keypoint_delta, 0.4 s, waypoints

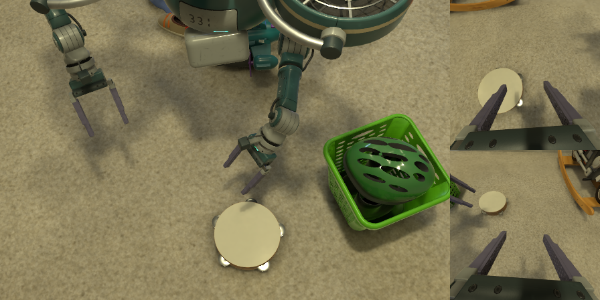R -352 996 511, 24 77 -60, -93 0 -37, 80. L -29 1137 416, -53 79 -32, -52 0 85, 80. Camera 1344, -5 92 40, 100 5 0

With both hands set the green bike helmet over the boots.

done
